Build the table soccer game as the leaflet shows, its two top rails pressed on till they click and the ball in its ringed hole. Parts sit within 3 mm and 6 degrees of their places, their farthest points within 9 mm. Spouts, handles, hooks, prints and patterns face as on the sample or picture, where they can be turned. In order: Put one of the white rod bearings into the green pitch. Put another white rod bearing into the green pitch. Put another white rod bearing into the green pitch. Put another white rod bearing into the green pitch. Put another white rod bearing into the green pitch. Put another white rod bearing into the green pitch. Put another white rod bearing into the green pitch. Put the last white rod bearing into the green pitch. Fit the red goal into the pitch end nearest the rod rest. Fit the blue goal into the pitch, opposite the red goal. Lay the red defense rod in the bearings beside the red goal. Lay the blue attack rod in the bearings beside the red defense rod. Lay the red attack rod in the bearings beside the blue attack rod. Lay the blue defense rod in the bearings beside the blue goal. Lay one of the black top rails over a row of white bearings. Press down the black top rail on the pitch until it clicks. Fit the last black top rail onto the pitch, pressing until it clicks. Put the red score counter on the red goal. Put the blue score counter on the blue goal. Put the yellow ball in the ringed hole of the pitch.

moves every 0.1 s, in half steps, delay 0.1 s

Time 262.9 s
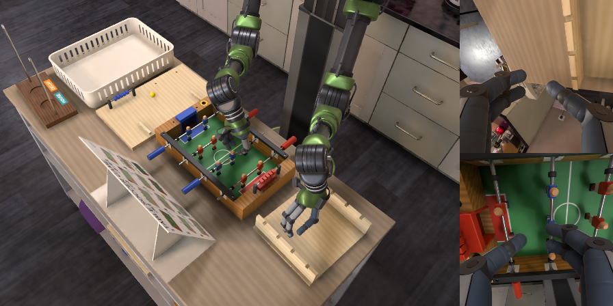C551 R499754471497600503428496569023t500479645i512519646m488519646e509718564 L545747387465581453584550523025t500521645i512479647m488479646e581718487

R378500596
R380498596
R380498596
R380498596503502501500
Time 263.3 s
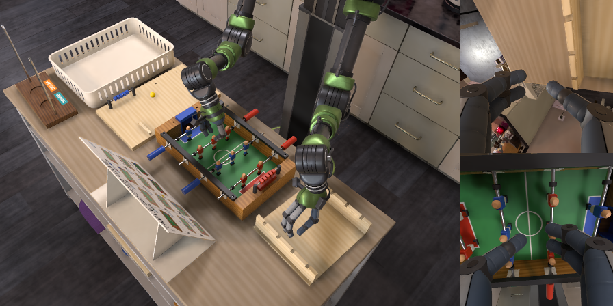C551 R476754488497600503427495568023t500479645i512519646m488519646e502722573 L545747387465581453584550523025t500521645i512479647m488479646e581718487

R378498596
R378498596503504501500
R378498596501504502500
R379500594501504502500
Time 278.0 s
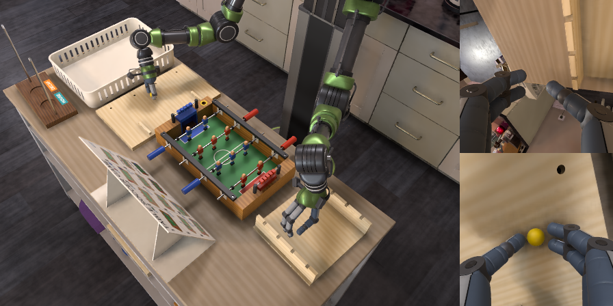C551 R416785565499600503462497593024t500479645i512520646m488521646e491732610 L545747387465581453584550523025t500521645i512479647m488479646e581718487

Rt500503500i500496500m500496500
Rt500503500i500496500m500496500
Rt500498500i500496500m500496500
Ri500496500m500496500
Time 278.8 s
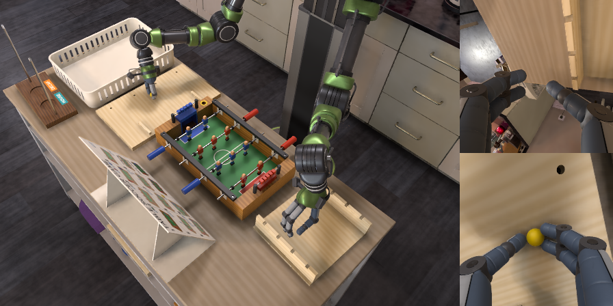C551 R416785565499600503462497593017t500479645i512514647m488512647e491732610 L545747387465581453584550523025t500521645i512479647m488479646e580718487

Rt500505498i500495498m500497498
R502498499t500505499
R503490501t500504499i500497499
R501478502t500505499i500497499m500497499
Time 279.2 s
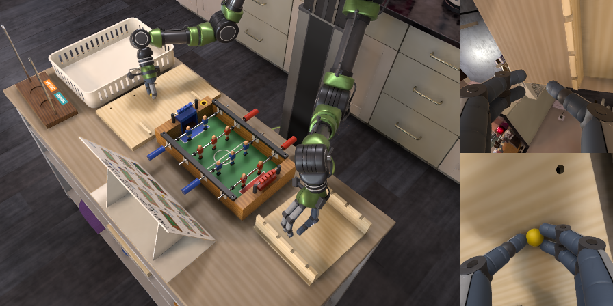C551 R416784565499600503462497593015t500480645i512512646m488511646e491732610 L545747387465581453584550523025t500521645i512479647m488479646e581718487

R501456502i500496499m500496499
R504438501
R519424494t500506498i500495498m500495498
R537418486
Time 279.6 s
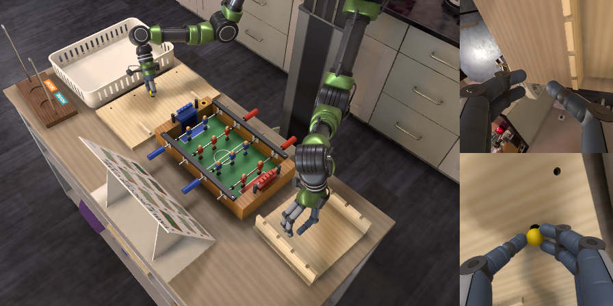C551 R416777565499600503462497593014t500481645i512512646m488511646e491732610 L545747387465581453584550523025t500521645i512479647m488479646e581718487

R565418475
R590422465t500507498i500494498m500495498
R606426457t500508498i500493498m500494498
R617428452t500509497m500493497
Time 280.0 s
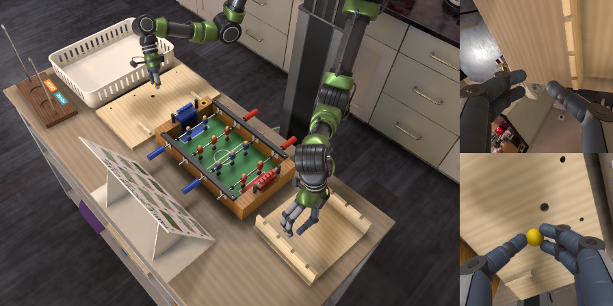C551 R427765561498600503462497593014t500481645i512512646m488511646e498734609 L545747387465581453584550523025t500521645i512479647m488479646e581718487

R623438450i500492497
R626452449499498498500m500493498
R630468447499494498500
R632484447499492498500
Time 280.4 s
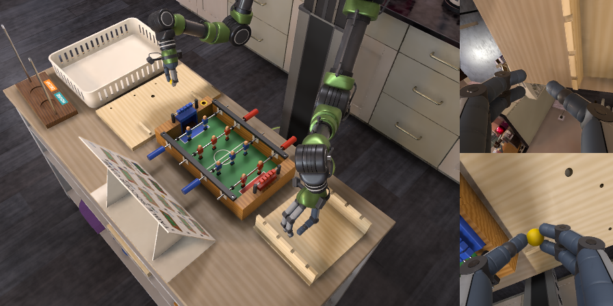C551 R449754551498600503461497592013t500481644i512512646m488511646e507737609 L545747387465581453584550523025t500521645i512479647m488479646e581718487

R628500448499492498500
R616516454499492498500
R588536467
R560552478
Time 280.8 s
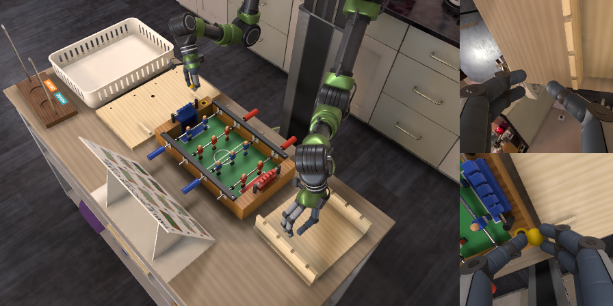C551 R468756543498600503457496590013t500481644i512512646m488511646e516738612 L545747387465581453584550523025t500521645i512479647m488479646e580718487

R532556490498498501500
R514548498
R504530501
hold
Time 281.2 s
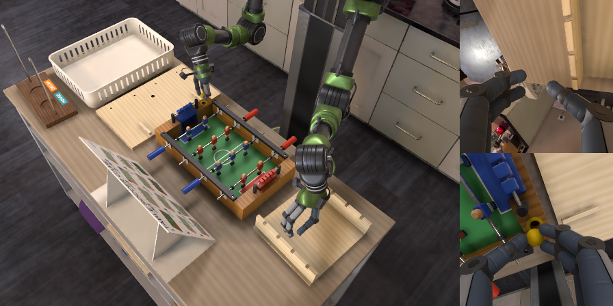C551 R472764541498600503457497590013t500481644i512512646m488511646e520739615 L545747387465581453584550523025t500521645i512479647m488479646e580718487

hold
hold
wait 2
R499502504
R499504504501500497500
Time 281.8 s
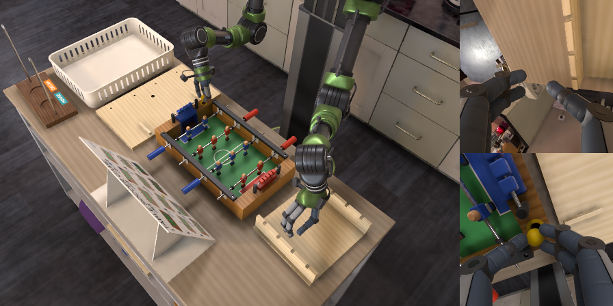C551 R472765541498600502457497590013t500481644i512512646m488511646e520739616 L545747387465581453584550523025t500521645i512479647m488479646e580718487

R499508504
R499510504
R499512504
R501514504
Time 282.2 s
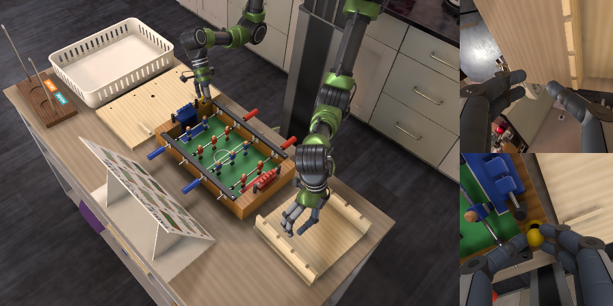C551 R472767542499600503457497590013t500481644i512512646m488511646e520739616 L545747387465581453584550523025t500521645i512479647m488479646e580718487

R501514502
R501514502
R501514502
R501514502
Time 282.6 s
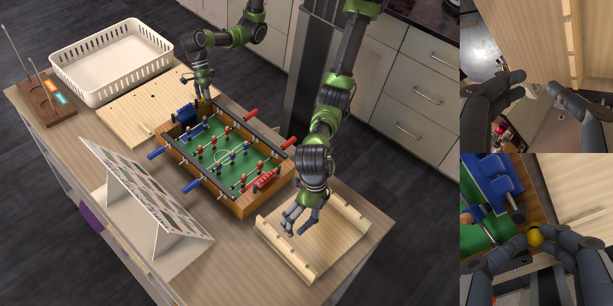C551 R472769542499600503456497590013t500481644i512512646m488511646e520739616 L545747387465581453584550523025t500521645i512479647m488479646e580718487

R501512502
R501508504
hold
hold
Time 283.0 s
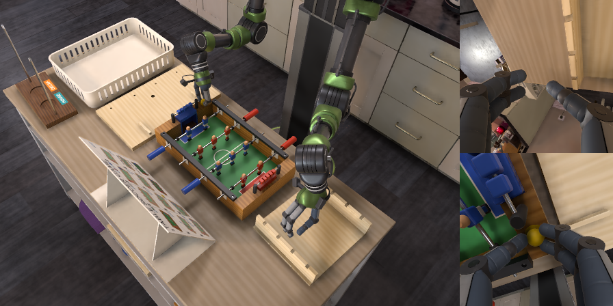C551 R472770542499600503456497590013t500481644i512512646m488511646e521739617 L545747387465581453584550523025t500521645i512479647m488479646e580718487

Rt500507498i500493498m500494498
Rt500503499i500497499m500498499
Rt500499500i500501500m500501500
Rt500498500i500502500m500502500
Rt500497500i500503500m500503500
Rt500496500i500504500m500504500
Rt500489500i500514500m500515500
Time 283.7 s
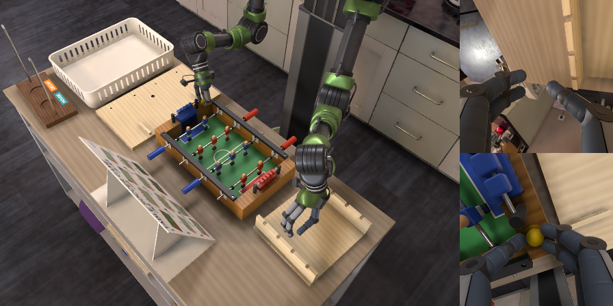C551 R472771542499600503456497590018t500478645i512514646m488513646e521739617 L545747387465581453584550523025t500521645i512479647m488479646e580718487

Rt500487501
Rt500487501
Rt500498500
Rt500504500
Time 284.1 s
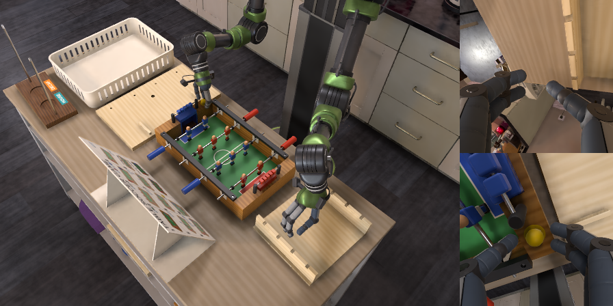C551 R472771542499600503456497590044t500465645i512527646m488527646e521739617 L545747387465581453584550523025t500521645i512479647m488479646e580718487

R499490503t500506500
R499476503
R498452507
R494428514498504501500
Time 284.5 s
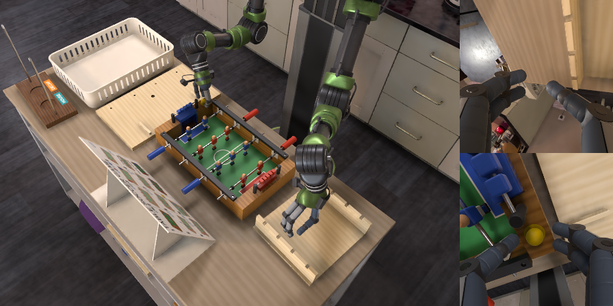C551 R472769542499600503456497590040t500471645i512528646m488528646e520739616 L545747387465581453584550523025t500521645i512479647m488479646e580718487

R486406536499510503500
R477394560497516503500
R467402586496524506500
R460422605496530506500
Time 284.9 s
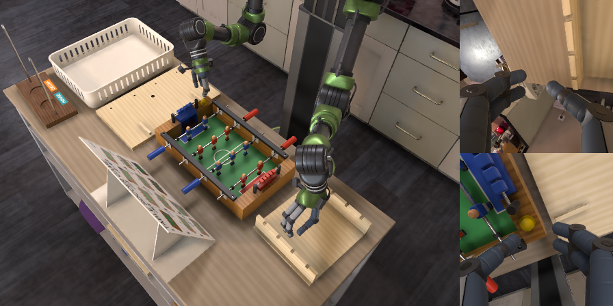C551 R469754548498600502462498592039t500471645i512528646m488528646e519739616 L545747387465581453584550523025t500521645i512479647m488479646e580718487

R462450603497530505500
R469474586497526503500
R481490557499518503500
hold
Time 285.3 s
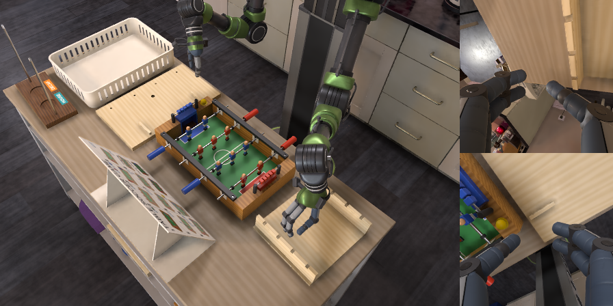C551 R463746563496600499477500597039t500471645i512528646m488528646e522739619 L545747387465581453584550523025t500521645i512479647m488479646e580718487

hold
hold
hold
hold
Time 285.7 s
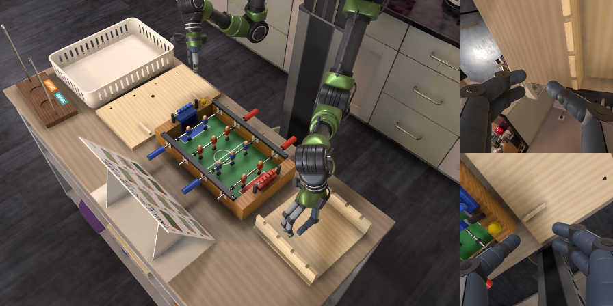C551 R463746565495600500480499598039t500471645i512528646m488528646e522739620 L545747387465581453584550523025t500521645i512479647m488479646e580718487

hold
hold
hold
hold
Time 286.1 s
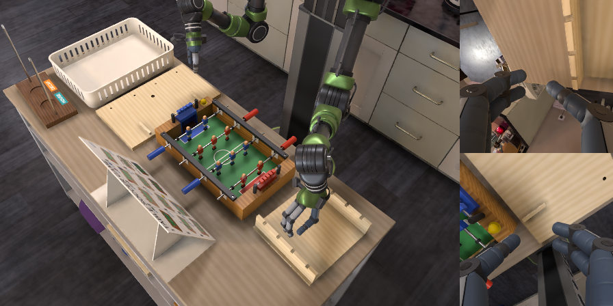C551 R463746565495600500479499598039t500471645i512528646m488528646e522739620 L545747387465581453584550523025t500521645i512479647m488479646e580718487

hold
hold
hold
hold
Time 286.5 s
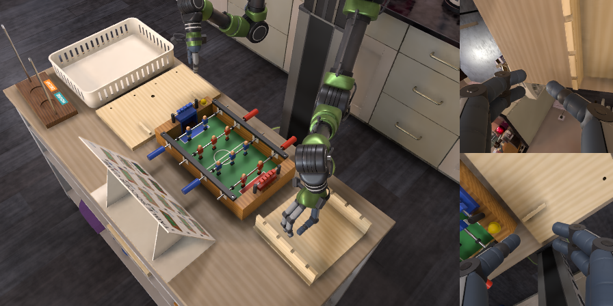C551 R463746565495600500479499598039t500471645i512528646m488528646e522739620 L545747387465581453584550523025t500521645i512479647m488479646e580718487

done
